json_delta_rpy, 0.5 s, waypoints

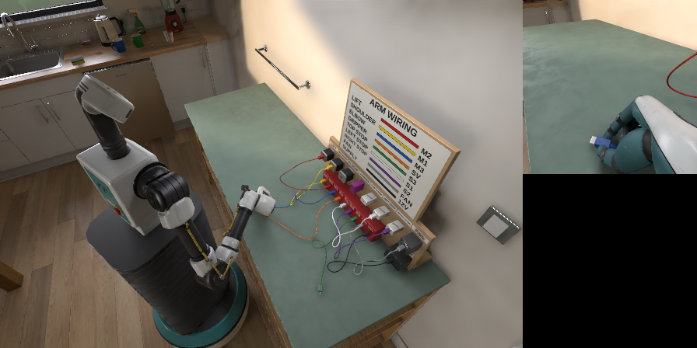R 373 -171 14, -12 57 -81, 98 20 0, 1, tips 16 33 124, 16 55 125, 7 43 71, -10 40 63, -21 39 58. Base. Camera -205 -767 1039, 51 47 -72, 62 -78 -6

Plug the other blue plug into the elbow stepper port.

{"arm": {"position": {"x": 9.6, "y": -11.3, "z": 59.6}, "rotation": {"roll": 0.1, "pitch": 0.0, "yaw": -5.4}, "grip": 0.00, "thumb": {"thumb_x": -0.3, "thumb_y": 13.7, "thumb_z": -4.0}, "index": {"index_x": 1.7, "index_y": -12.4, "index_z": -4.6}, "middle": {"middle_x": -0.1, "middle_y": 0.1, "middle_z": -5.6}, "ring": {"ring_x": 0.1, "ring_y": -0.1, "ring_z": -4.9}, "little": {"little_x": 0.3, "little_y": 0.0, "little_z": -3.9}}}
